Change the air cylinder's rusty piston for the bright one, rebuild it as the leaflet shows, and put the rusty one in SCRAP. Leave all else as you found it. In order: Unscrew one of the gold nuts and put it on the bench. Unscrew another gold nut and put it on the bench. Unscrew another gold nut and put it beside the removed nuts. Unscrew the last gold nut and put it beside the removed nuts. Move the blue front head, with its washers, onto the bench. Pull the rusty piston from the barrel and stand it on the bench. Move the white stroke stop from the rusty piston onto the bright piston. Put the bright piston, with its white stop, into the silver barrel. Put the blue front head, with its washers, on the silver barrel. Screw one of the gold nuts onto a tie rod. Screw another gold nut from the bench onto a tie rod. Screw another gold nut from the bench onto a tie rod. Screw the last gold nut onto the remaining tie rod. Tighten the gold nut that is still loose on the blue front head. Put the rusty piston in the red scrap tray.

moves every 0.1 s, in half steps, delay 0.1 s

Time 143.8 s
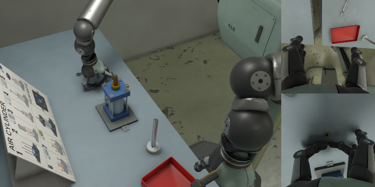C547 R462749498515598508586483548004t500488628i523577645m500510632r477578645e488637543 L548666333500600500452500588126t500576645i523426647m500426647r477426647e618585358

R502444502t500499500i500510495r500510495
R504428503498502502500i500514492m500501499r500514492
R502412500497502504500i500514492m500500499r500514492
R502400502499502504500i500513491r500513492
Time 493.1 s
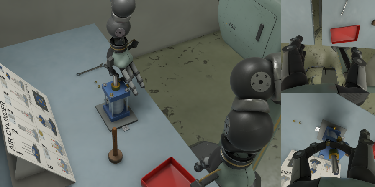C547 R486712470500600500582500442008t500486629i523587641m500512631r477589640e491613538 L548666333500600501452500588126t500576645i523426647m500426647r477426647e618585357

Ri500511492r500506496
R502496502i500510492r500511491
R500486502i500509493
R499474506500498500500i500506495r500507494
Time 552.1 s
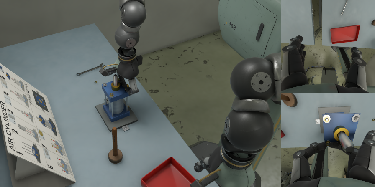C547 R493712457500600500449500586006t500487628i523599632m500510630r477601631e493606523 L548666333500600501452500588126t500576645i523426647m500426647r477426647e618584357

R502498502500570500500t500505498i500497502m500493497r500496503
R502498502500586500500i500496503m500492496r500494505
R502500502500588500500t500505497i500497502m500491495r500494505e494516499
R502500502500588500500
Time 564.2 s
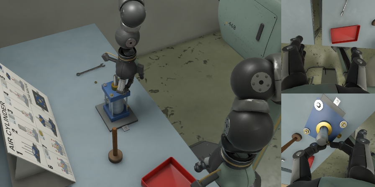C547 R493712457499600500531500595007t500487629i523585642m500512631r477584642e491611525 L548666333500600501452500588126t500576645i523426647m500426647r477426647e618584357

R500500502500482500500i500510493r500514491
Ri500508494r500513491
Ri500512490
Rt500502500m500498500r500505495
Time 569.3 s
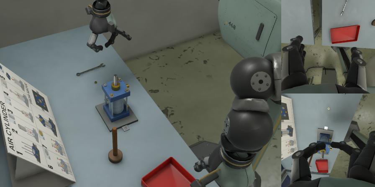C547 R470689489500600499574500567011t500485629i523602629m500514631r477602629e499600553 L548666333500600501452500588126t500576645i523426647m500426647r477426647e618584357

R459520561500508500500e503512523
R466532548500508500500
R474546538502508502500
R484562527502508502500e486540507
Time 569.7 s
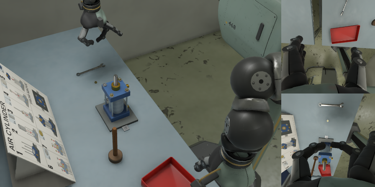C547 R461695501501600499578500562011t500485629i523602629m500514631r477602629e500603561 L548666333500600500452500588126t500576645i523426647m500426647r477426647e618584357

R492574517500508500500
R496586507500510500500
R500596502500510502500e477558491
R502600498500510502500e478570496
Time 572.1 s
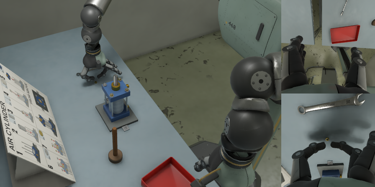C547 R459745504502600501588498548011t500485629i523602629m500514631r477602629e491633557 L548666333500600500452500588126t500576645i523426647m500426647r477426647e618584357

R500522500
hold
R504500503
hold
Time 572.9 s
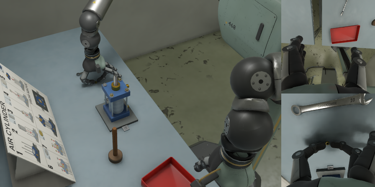C547 R459749504503600501588497548010t500485629i523602629m500513631r477602629e491636555 L548666333500600500452500588126t500576645i523426647m500426647r477426647e618584357

Rt500504500m500495500
Rt500504500m500495500
Rt500500499i500500501m500497498
Rt500502497i500497503m500494495r500496504
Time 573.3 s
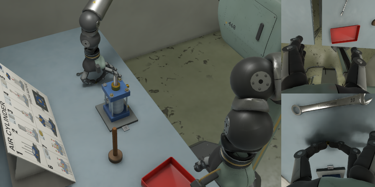C547 R459749504503600501588497548003t500488630i523602629m500510632r477602629e491636555 L548666333500600500452500588126t500576645i523426647m500426647r477426647e618584357

Rt500504496i500494505m500491494r500494505
Ri500494505m500492495r500494505
Rt500506497i500494505r500494505
Ri500494505r500494505
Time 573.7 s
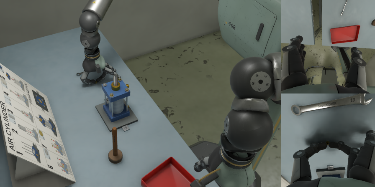C547 R459749504503600501588497548004t500488629i523597634m500509631r477597634e491636555 L548666333500600500452500588126t500576645i523426647m500426647r477426647e618584357

R502496500i500493505r500493505
R502490500i500493505
R502484500
R502480502i500495503r500496502
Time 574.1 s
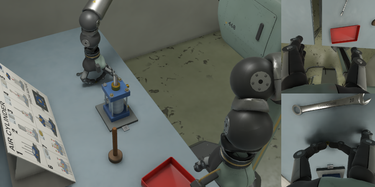C547 R459748504503600501588497548004t500488629i523590639m500509631r477589640e491636555 L548666333500600500452500588126t500576645i523426647m500426647r477426647e618584357

R502472502i500497501r500495503
R502466500
R502474500i500497502r500495502
Ri500494503r500497501
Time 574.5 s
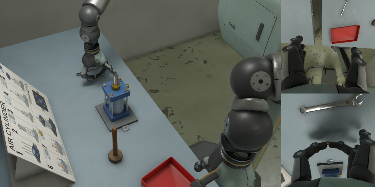C547 R459742504503600501588497548004t500488629i523585641m500509631r477585642e491633557 L548666333500600500452500588126t500576645i523426647m500426647r477426647e618584357

Ri500495503r500497501
Ri500498501r500496502
Ri500498501r500496502
hold
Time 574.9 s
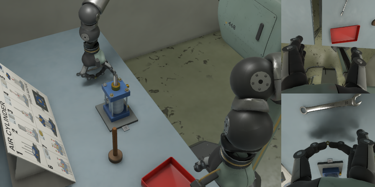C547 R459742504503600501588497548004t500488629i523581644m500509631r477580644e491633557 L547666333500600500452500588126t500576645i523426647m500426647r477426647e618584357

R502488498
R505472495
R507458485
R513454468
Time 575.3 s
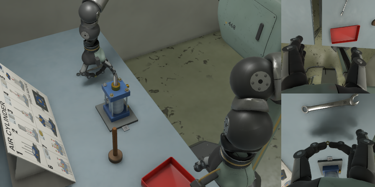C547 R459738503503600501588497548004t500488629i523580645m500509631r477578645e492631557 L547666333500600500452500588126t500576645i523426647m500426647r477426647e618584357

R518450453e492476468
R523442439e491468455
R526434432
R527428428
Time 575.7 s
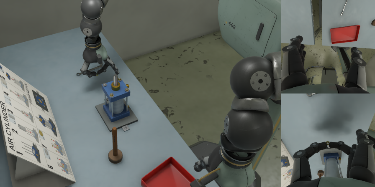C547 R463726491503600501588497548004t500488629i523580645m500509631r477578645e491626553 L547666333500600500452500588126t500576645i523426647m500426647r477426647e618584357

R525434436500494500500
R520450451500484500500
R513466466500476500500
R508478479500468500500
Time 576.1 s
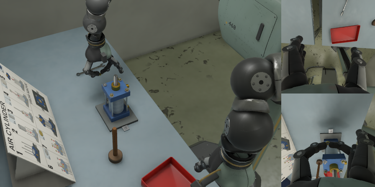C547 R468714478502600502583497555004t500488629i523580645m500509631r477578645e490619544 L548666333500600501452500588126t500576645i523426647m500426647r477426647e618584357

R507484487500464500500
R506486489498462500500
R506486489498464500500
R506486489500462502500e504480482
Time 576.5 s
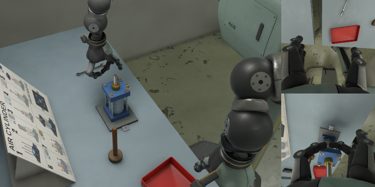C547 R469710475502600502566497576004t500488629i523580645m500509631r477578645e490616540 L548666333500600500452500588126t500576645i523426647m500426647r477426647e618584357

R506486489500462502500e504482482
R507486487498464500500
R507486487498462500500
R506486489500462500500
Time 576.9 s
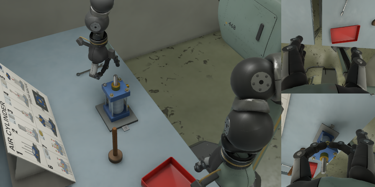C547 R470708472501600501541498591004t500488629i523580645m500509631r477578645e491613538 L548666333500600501452500588126t500576645i523426647m500426647r477426647e618585357

R506486489500464500500
R507484487498464502500
R507484487498464502500
R506486489498462500500
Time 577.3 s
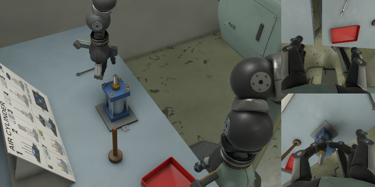C547 R471705469500600501514499599004t500488629i523580645m500509631r477578645e491610535 L548666333500600501452500588126t500576645i523426647m500426647r477426647e618585357

R506486489500462500500
R506486489500464500500
R507488487498464500500
R507492485498462500500t500506496m500493497e504486482
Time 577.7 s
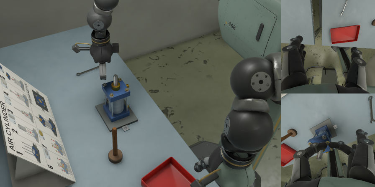C547 R472702466500600501485499599004t500488629i523580645m500509631r477578645e492608533 L548666333500600501452500588126t500576645i523426647m500426647r477426647e618585357

R507498487498462500500
R506508491498462500500
R505518495500468500500
R502524500500474502500m500491495
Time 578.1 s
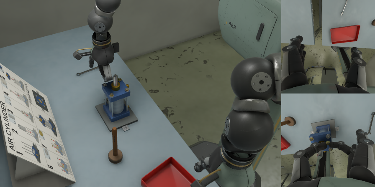C547 R473703463500600500458500591004t500488629i523580645m500510632r477578645e493606530 L548666333500600501452500588126t500576645i523426647m500426647r477426647e618584357

R502520502498482502500
R504510503
R501500504500500500500
hold
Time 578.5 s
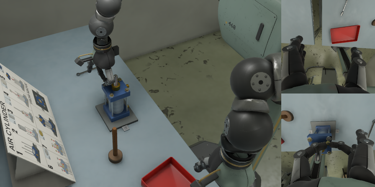C547 R473706462500600499448500586004t500488629i523580645m500510632r477578645e492607530 L548666333500600501452500588126t500576645i523426647m500426647r477426647e618584357

hold
hold
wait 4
R501502504
R503506505
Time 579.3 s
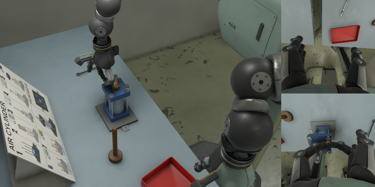C547 R473706463500600500449500586004t500488629i523580645m500510632r477578645e492607530 L548666333500600501452500588126t500576645i523426647m500426647r477426647e618584357

R503510507
R503510507
R503510505
R502508502
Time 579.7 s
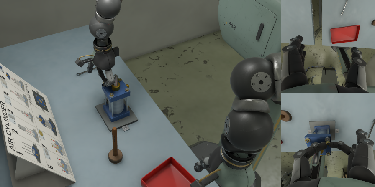C547 R473709463500600500449500586004t500488629i523580645m500510632r477578645e492608530 L548666333500600501452500588126t500576645i523426647m500426647r477426647e618584357

R502506500
R502506500
R502504502
R502506502
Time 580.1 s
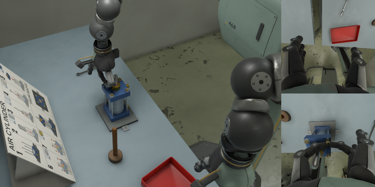C547 R473710463500600500449500586000t500490628i523580645m500506630r477578645e491609530 L548666333500600501452500588126t500576645i523426647m500426647r477426647e618584357

R502502502t500503499m500495497
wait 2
Rt500504499m500494497
R502500502500508500500t500505498m500492496
R502500502500546500500m500491495
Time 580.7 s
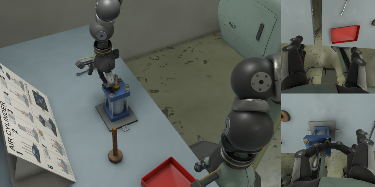C547 R473711463500600500449500586000t500491627i523580645m500505628r477578645e491609530 L548666333500600501452500588126t500576645i523426647m500426647r477426647e618584357

R502502502500588500500t500505498
R502502502500606500500m500491495e494520499
R502502502500610498500
R502502502500610498500
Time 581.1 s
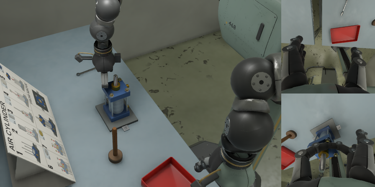C547 R473711463500600500501500600000t500492627i523580645m500504628r477578645e490612531 L548666333500600501452500588126t500576645i523426647m500426647r477426647e618584357

R499504504500610500500e496514499
R499504504500612500500e499502494
R501504504500602498500t500505498
R503504505500564498500
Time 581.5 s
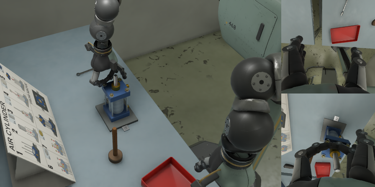C547 R473711463500600499575501566000t500492627i523580645m500504628r477578645e490615532 L548666333500600501452500588126t500576645i523426647m500426647r477426647e618584357

hold
R501504504
hold
R502498502500500500500
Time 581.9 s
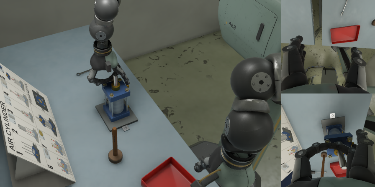C547 R473711463500600499591500542000t500492627i523580645m500504628r477578645e489616532 L548666333500600501452500588126t500576645i523426647m500426647r477426647e618584357

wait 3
Rm500490495
Rt500504498i500504498m500493496r500504498
Rt500499500i500512493m500501499r500514492
Rt500494501i500516490m500508501r500518489
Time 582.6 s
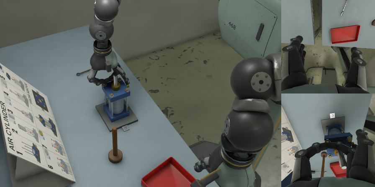C547 R473710463500600499591500542000t500492627i523580645m500504629r477579645e489616532 L548666333500600501452500588126t500576645i523426647m500426647r477426647e618584357

Rt500493501i500514491m500509501r500517489
R502500502i500512491r500512491
Ri500508493m500503501r500508494
R500502502t500497502
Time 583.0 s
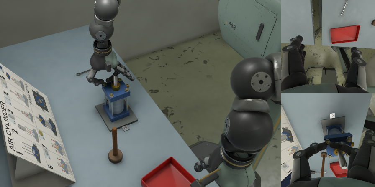C547 R473711463500600499591500542008t500487628i523598633m500513630r477598633e489616532 L548666333500600501452500588126t500576645i523426647m500426647r477426647e618584357

R500504500i500504496m500499500
R500504500t500499502i500502498m500499500
hold
Rt500501500
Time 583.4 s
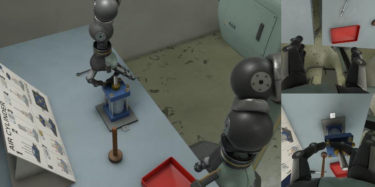C547 R473711463500600499591500542010t500485629i523599633m500513630r477603629e489616532 L548666333500600501452500588126t500576645i523426647m500426647r477426647e618584357

Ri500502498
Ri500505496
hold
Ri500506494
Ri500503497
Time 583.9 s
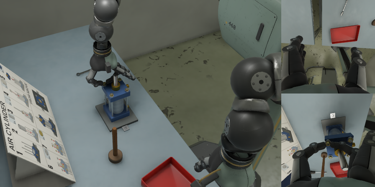C547 R473711463500600499591500542009t500485629i523600631m500513630r477603629e489616532 L548666333500600501452500588126t500576645i523426647m500426647r477426647e618584357

R502498502t500501499
R502488502t500502499m500498499e504486493
R502476502t500504498i500501499m500495498r500497502e508470491
R504472503t500505497i500497502m500492496r500494505e508472491
R503476505t500500501i500503497m500501501r500501499
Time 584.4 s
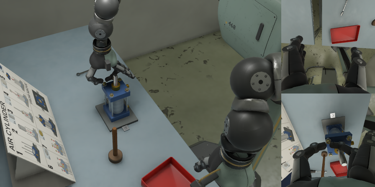C547 R473708463500600499591500542004t500488628i523598633m500510629r477601631e490613531 L548666333500600500452500588126t500576645i523426647m500426647r477426647e618584357

R502484502t500498501i500505495
Ri500509492
hold
hold
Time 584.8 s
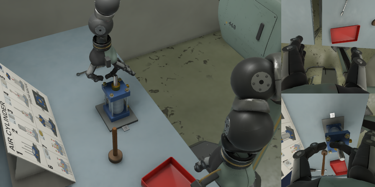C547 R473706463500600499591500542006t500487629i523599632m500511630r477602629e491610532 L548666333500600501452500588126t500576645i523426647m500426647r477426647e618584357

Ri500504496
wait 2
R502500502502484500500i500503497
R502502502502468500500
R502502502500464500500
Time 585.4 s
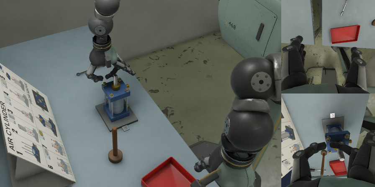C547 R473706463500600500588500547007t500487629i523601631m500512630r477602629e491610531 L548666333500600500452500588126t500576645i523426647m500426647r477426647e618584357

R502504502500464500500
R501504504500464500500
R502502502500464500500
R502502500498464500500
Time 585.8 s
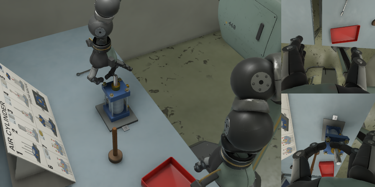C547 R473707463500600500572500569007t500487629i523601631m500512630r477602629e491610530 L548666333500600501452500588126t500576645i523426647m500426647r477426647e618584357

R502502500498464500500
R501502504500464500500
R502502502500466502500
R502504502500466502500
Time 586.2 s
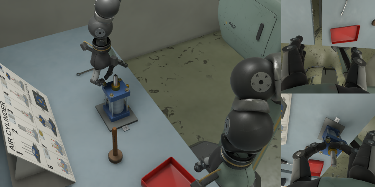C547 R473708463501600500550500587007t500487629i523601631m500512630r477602629e491609530 L548666333500600501452500588126t500576645i523426647m500426647r477426647e618584357

R504504503500464500500e502492488
R502502502500464500500
R502502502500464500500
R502504502500464500500
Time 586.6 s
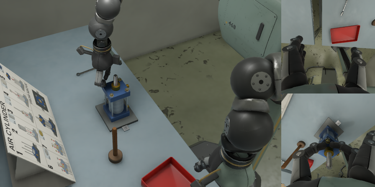C547 R473709463500600500525500597007t500487629i523601631m500512630r477602629e492607529 L548666333500600500452500588126t500576645i523426647m500426647r477426647e618584357

R502502502500464500500
R502502502500466500500
R502502502500464500500e499506496
R502504502500464500500e496514499
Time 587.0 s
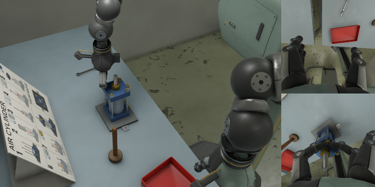C547 R473710463500600501498499600007t500487629i523601631m500512630r477602629e492606528 L548666333500600501452500588126t500576645i523426647m500426647r477426647e618584357

R502504502500466500500
R502502502500464500500
R502502502498466500500
R502502502498480502500
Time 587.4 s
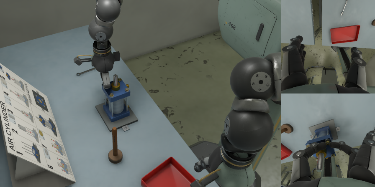C547 R473711463500600501470499595007t500487629i523601631m500512630r477602629e492607528 L548666333500600501452500588126t500576645i523426647m500426647r477426647e618584357

R502500502
R502498502500500500500
hold
Rt500502500i500502498m500499500
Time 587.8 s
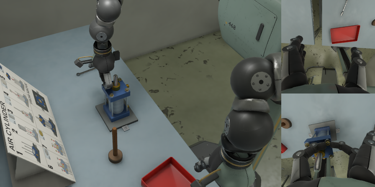C547 R473711463500600500462500592007t500487629i523601631m500512630r477602629e492607528 L548666333500600500452500588126t500576645i523426647m500426647r477426647e618584357

Rt500505500m500495500
hold
Rt500499500m500499500
Rt500502498i500502498m500495497r500498501
